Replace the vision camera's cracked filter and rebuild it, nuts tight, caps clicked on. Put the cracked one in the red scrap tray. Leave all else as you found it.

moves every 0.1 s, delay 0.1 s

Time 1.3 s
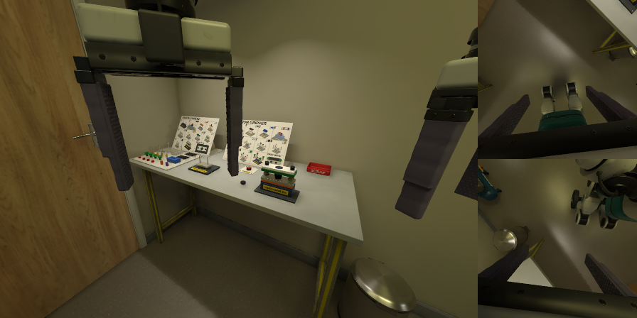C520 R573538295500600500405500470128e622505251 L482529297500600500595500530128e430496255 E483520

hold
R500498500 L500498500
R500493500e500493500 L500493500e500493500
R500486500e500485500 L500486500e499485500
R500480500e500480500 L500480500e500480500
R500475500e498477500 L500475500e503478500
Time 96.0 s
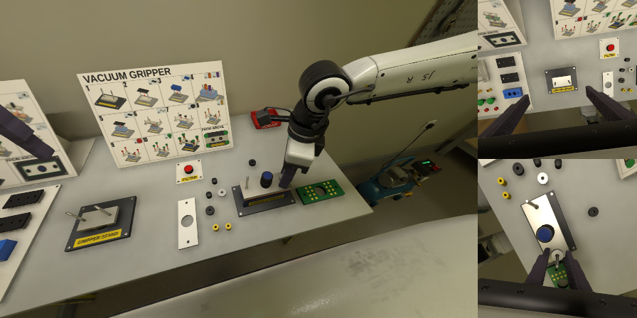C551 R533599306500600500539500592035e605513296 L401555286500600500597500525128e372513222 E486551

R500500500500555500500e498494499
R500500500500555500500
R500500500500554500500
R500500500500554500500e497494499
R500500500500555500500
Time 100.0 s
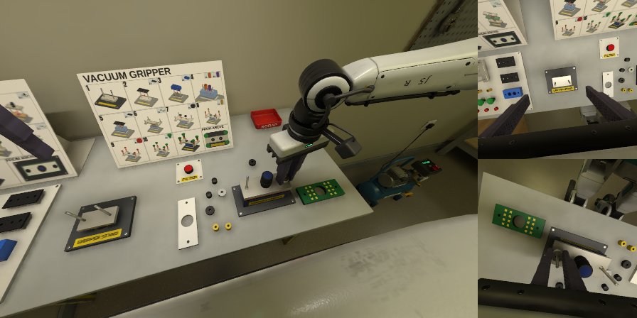C551 R533599306500600500414500449023e607517297 L401555286500600500597500525128e372513222 E486551

R500500501500449500515
R500500501500469501512
R500500500500489501500
hold
hold
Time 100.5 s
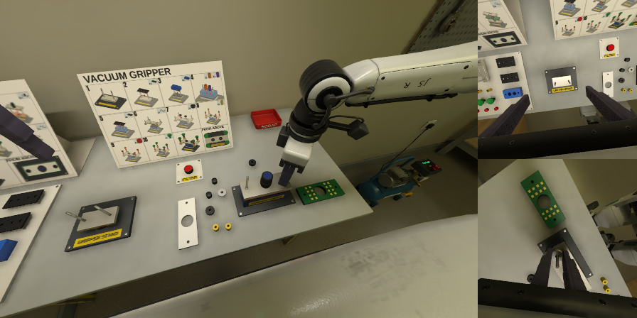C551 R533599306500600500458500409026e607519297 L401555286500600500597500525128e372513222 E486551

R500500500500501500500
hold
hold
R500500500500523500500e498497500
R500500500500547500500
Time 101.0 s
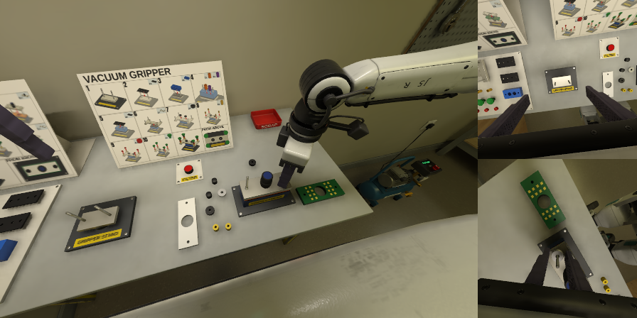C551 R533599306500600500453500412035e607519297 L401555286500600500597500525128e372513222 E486551

R500499500500555500500e499495499
R500500500500555500500
R500500500500555500500
R500500500500555500500e498497500
R500500500500555500500
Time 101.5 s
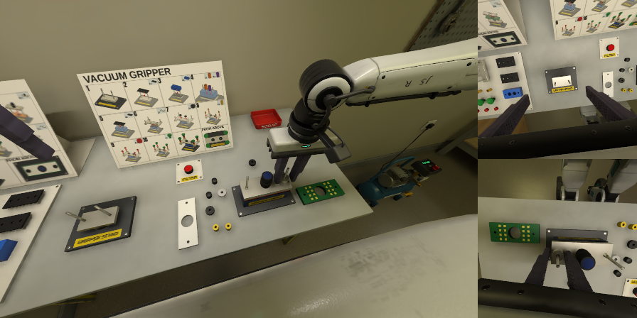C551 R533599306500600500400500497035e607517297 L401555286500600500597500525128e372513222 E486551

R500500500500555500500e499494499
R500500500500555500500
R500500500500555500500
R500500500500555500500e500496499
R500500500500555500500
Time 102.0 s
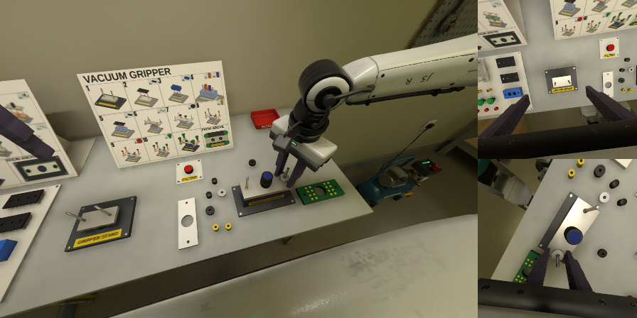C551 R533599306500600500448500585035e606515296 L401555286500600500597500525128e372513222 E486551

R499500500500555500500e500494499
R500500500500555501500
R500499500501555500500
R500500500500555500500e498494499
R500500500500554500500
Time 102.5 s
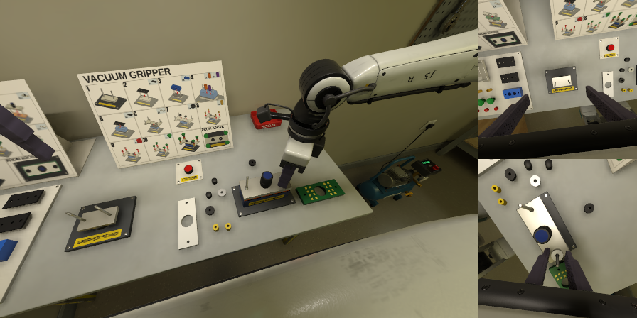C551 R533599306500600500540500592035e605513296 L401555286500600500597500525128e372513222 E486551

R500500500500554500500
R500501500500555500500e498495499
R500500500500555500500
R500499500500555500500
R500500500500555500500e497493499
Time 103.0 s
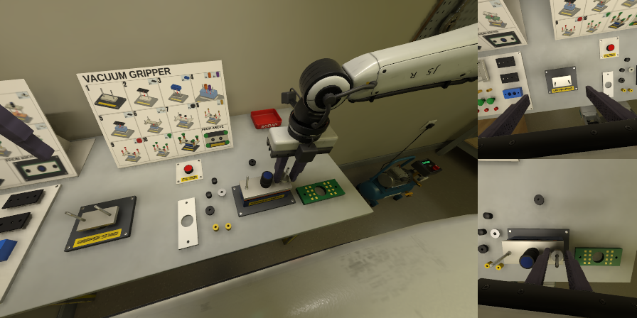C551 R533599306500600500600500501035e605510295 L401555286500600500597500525128e372513222 E486551

R500500500500555500500
R500500500500555500500
R500500500500555500500e497493499
R500500500500551500465
R500500500500531500500
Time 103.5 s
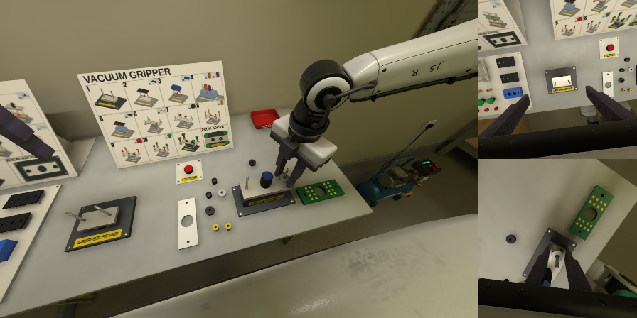C551 R533599306500600500550500414035e604507295 L401555286500600500597500525128e372513222 E486551

R500500500500511500500
hold
R500500500500496499500
R500500500500476499500
R500500500500455500500e501504501
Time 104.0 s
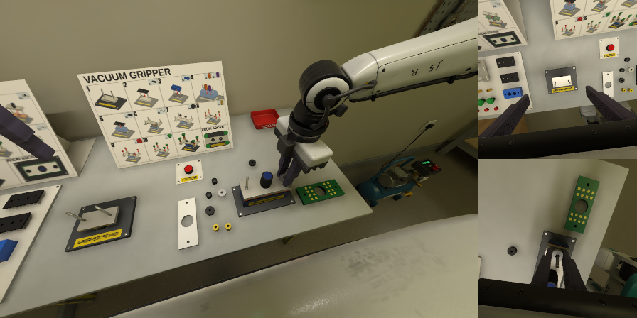C551 R533599306500600500540500408023e603506295 L401555286500600500597500525128e372513222 E486551

R500500500500446500500
R500500500500445500500
R500500499500445500500
R500500499500445500500e501504500
R501500499500445500500
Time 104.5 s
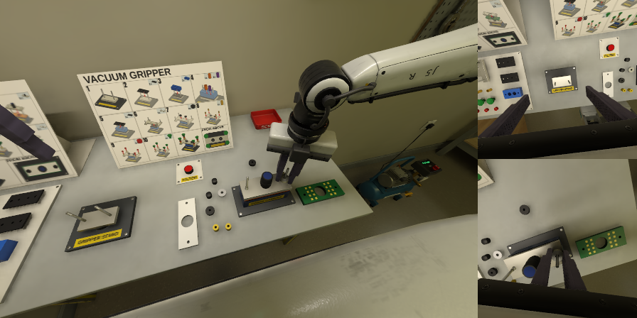C551 R533599306500600500599500487023e604509295 L401555286500600500597500525128e372513222 E486551

R501500499500445500500
R501500499500445499500e501505502
R501500499500445499500
R501500500500445500500e501503500
R501500500500445500500
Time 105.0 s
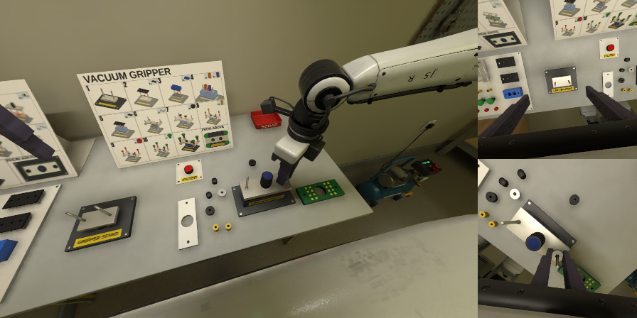C551 R533599306500600500560500580023e605512296 L401555286500600500597500525128e372513222 E486551

R501500500500445499500
R501500500500445499500e501503501
R501500500500445500500
R501500500500445500500
R501500500500445500500e501502500
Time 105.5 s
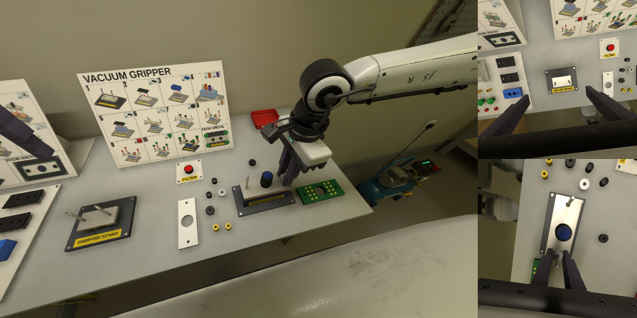C551 R533599306499600500460500592023e606514296 L401555286500600500597500525128e372513222 E486551

R501500500500445500500
R501500500500445500500
R501500501500445500500e500504501
R501500501501445500500
R501500501501445500500
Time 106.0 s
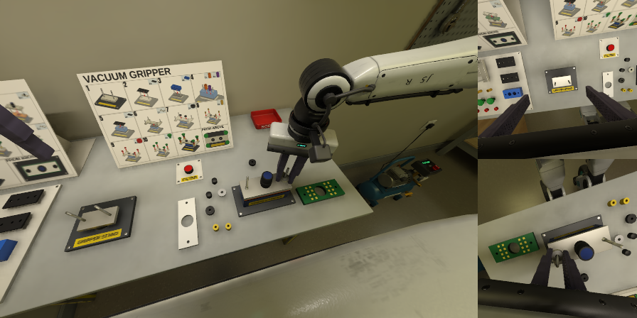C551 R533599306500600500401500510023e607517297 L401555286500600500597500525128e372513222 E486551

R501500501500445500500e500501500
R501500501500445500500
R500500500500445500500
R500500500500449500515e500502501
R500500500500469500512
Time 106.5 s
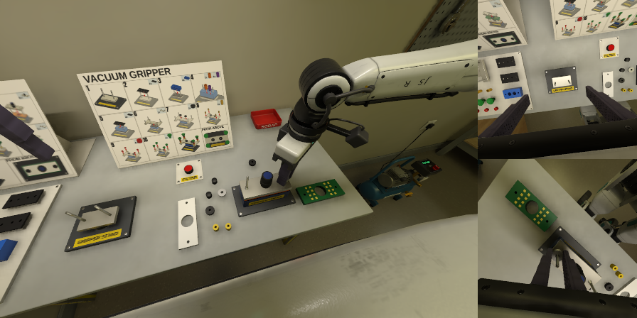C551 R533599306500600500441500419023e607519297 L401555286500600500597500525128e372513222 E486551

R500500500500489500500
hold
hold
hold
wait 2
R500500500500524500500
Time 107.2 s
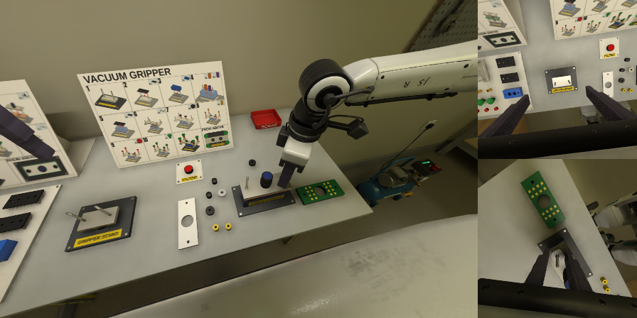C551 R533599306500600500457500410035e607519297 L401555286500600500597500525128e372513222 E486551

R500500500500547500500
R500500500500554500500e499495499
R500500500500555500500
R500499500500555500500
R500500500500555500500e500496499
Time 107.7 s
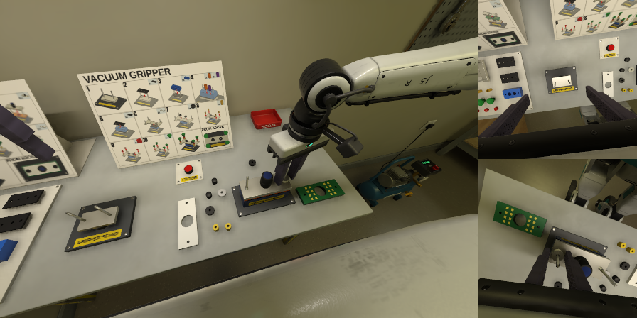C551 R533599306500600500406500465035e607517297 L401555286500600500597500525128e372513222 E486551

R500500500500555500500
R500500500500555500500
R500500500500555500500e499495499
R500500500500555500500
R500500500500555500500
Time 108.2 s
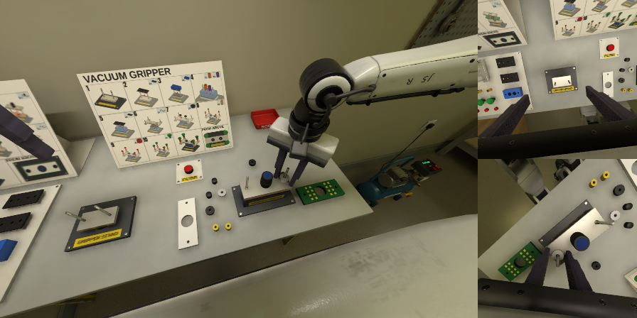C551 R533599306500600500417500556035e606515296 L401555286500600500597500525128e372513222 E486551

R500500500500555500500e500494499
R500500500500555500500
R500500500500555500500
R500500500500555500500e499495499
R500500500501555500500
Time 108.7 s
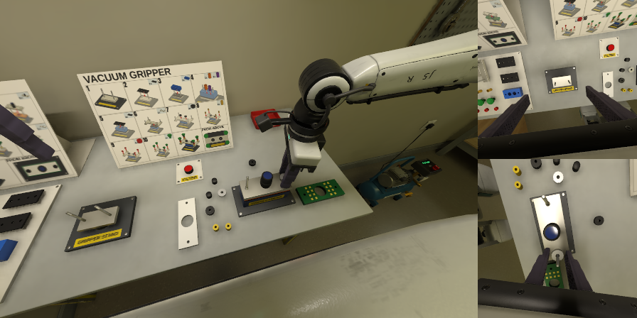C551 R533599306500600500519500598035e606513296 L401555286500600500597500525128e372513222 E486551

R500500500501555500500
R500500500500555500500e499494499
R500500500500555500500
R500500500500555500500
R500500500500555500500e498494498
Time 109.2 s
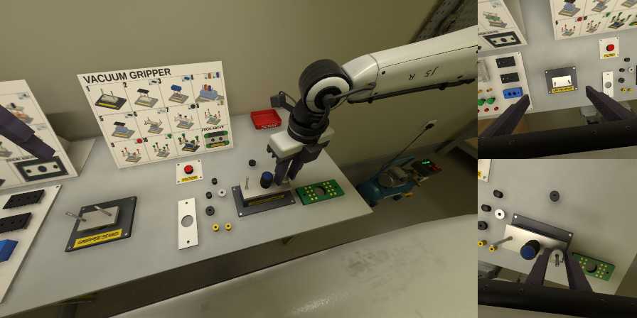C551 R533599306500600500595500531035e605511296 L401555286500600500597500525128e372513222 E486551

R500500501500555500500
R500500500500555500500
R500500500500555500500e498492498
R500500500500555500500
R500499500500551500465
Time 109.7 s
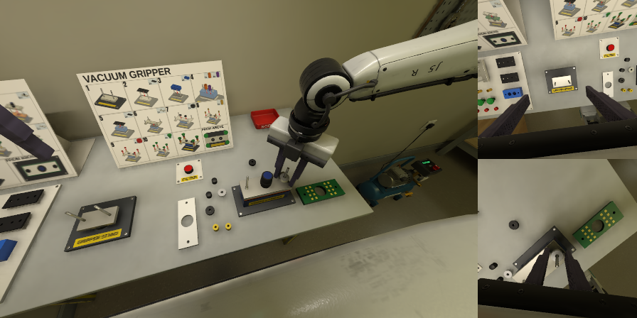C551 R533599306500600500574500433035e604507295 L401555286500600500597500525128e372513222 E486551

R500500500500531500500
R500500500500510500500
hold
R500500500500496500500
R500500500500476500500
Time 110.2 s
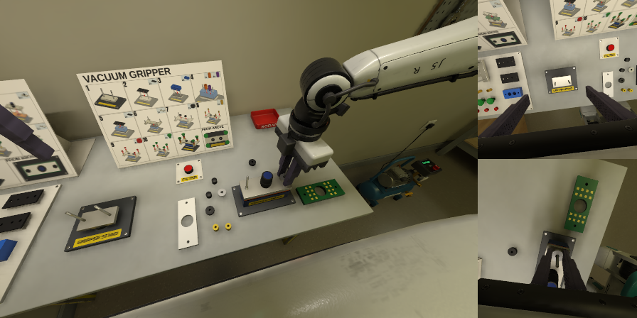C551 R533598306500600500533500406023e603506294 L401555286500600500597500525128e372513222 E486551

R500500500500456500500e499504502
R500500500500447500500
R500500499500445500500
R500500499500445500500e501504501
R500500499500445500500
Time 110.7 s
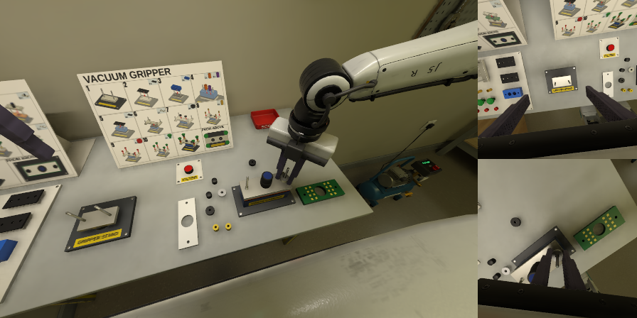C551 R533599306500600500590500456023e604509295 L401555286500600500597500525128e372513222 E486551

R501500499500445500500
R501500499500445500500
R501500499500445500500e502503500
R501500499500445500500
R501500499500445500500
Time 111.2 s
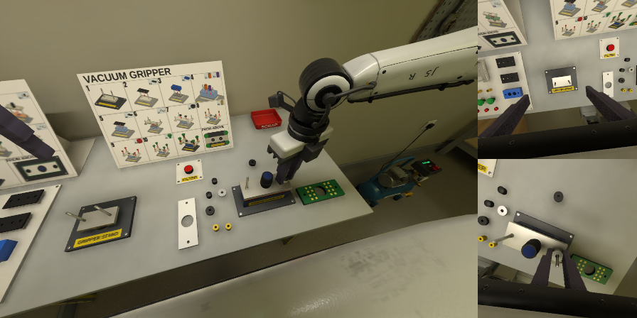C551 R533599306500600500582500557023e605511296 L401555286500600500597500525128e372513222 E486551

R501500500500445500500e502504500
R501500500500445500500
R501500500500445500500
R502500500500445500500e502503500
R502500500500445500500
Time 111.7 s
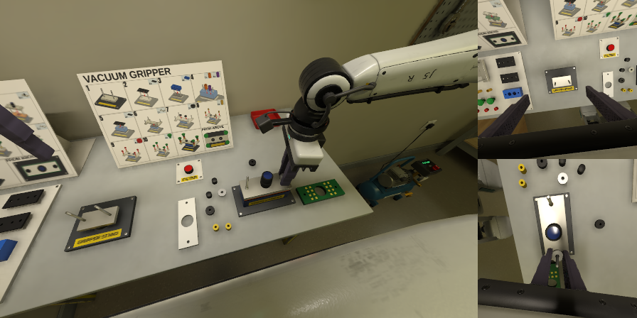C551 R533598306500600500491500600023e606514296 L401555286500600500597500525128e372513222 E486551

R501500500501445500500
R501500500500445500500
R501500501500445500500e500502500
R501500501501445500500
R501500501500445500500
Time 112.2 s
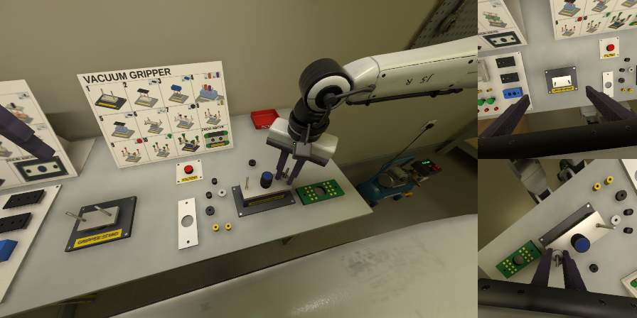C551 R533599306500600500409500541023e606516296 L401555286500600500597500525128e372513222 E486551

R501500501500445500500e501502500
R501500501501445500500
R501500501501445500500
R500500501500445500500e500503501
R500500501500449500514
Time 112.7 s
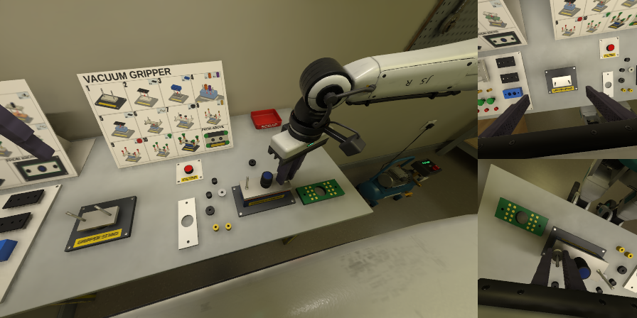C551 R533598306500600500419500441023e607518297 L401555286500600500597500525128e372513222 E486551

R500500500500468500512
hold
R500500500
hold
hold
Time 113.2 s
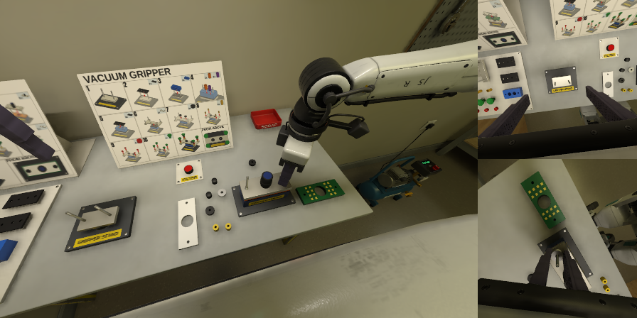C551 R533598306500600500457500410036e607519297 L401555286500600500597500525128e372513222 E486551

hold
hold
R500500500500523500500
R500500500500547500500e500495499
R500500500500555500500
R499500500500556500500
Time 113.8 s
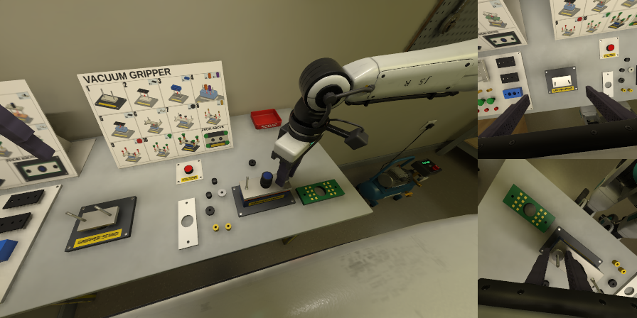C551 R533599306500600500421500438035e607519297 L401555286500600500597500525128e372513222 E486551

R500500500500556500500e499496499
R500500500500556500500
R500500500500556500500
R500500500500555500500e499495499
R500500500500555500500
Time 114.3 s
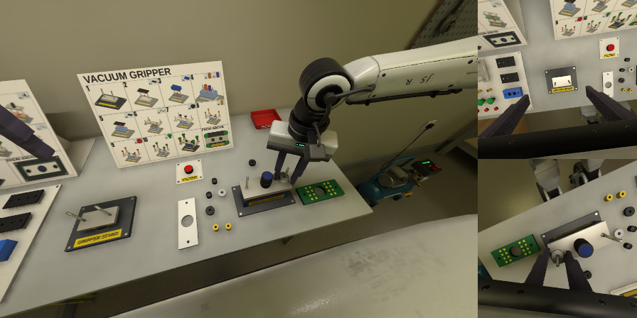C551 R533599306500600500408500540035e607517297 L401555286500600500597500525128e372513222 E486551

R500499500501556500500
R500500500501556500500e499494499
R500500500500556500500
R500500500500556500500
R500500500500555500500e499495499
